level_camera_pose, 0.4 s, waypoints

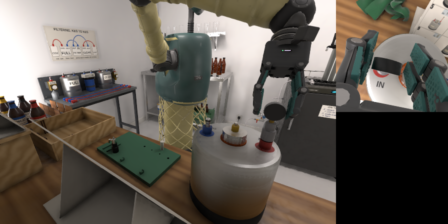R 228 115 306, -29 81 -51, -87 0 50, 50. Camera 1219, 0 38 93, 100 1 0
R557529327471581449413500550050

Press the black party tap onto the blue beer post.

R551517330472581448412500547050
